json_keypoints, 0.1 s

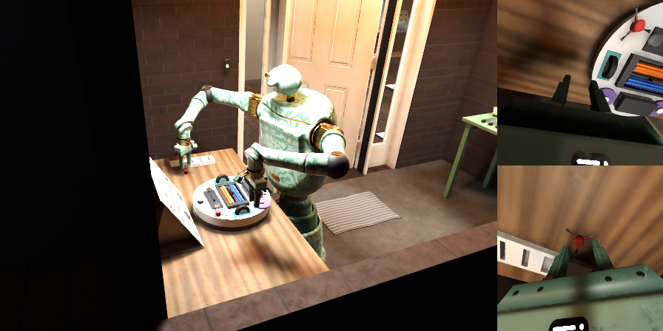R 445 -389 59, 0 1 -100, 93 37 0, 44. L 466 220 174, 0 0 -100, -24 -97 0, 36. Base. Camera 1245 1179 1022, -54 -69 -49, -80 60 3
{"right": {"points": [445.4, -389.9, 179.5, 415.7, -400.9, 59.4, 474.7, -377.4, 59.5]}, "left": {"points": [465.7, 220.6, 293.7, 459.3, 193.0, 173.8, 472.7, 247.2, 173.6]}, "base": [0.0, 0.0, 0.000]}

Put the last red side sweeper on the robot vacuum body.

{"right": {"points": [444.4, -392.1, 163.3, 415.2, -403.6, 43.1, 474.2, -380.1, 43.4]}, "left": {"points": [443.0, 251.1, 298.5, 432.3, 225.6, 178.4, 453.1, 277.4, 178.6]}}
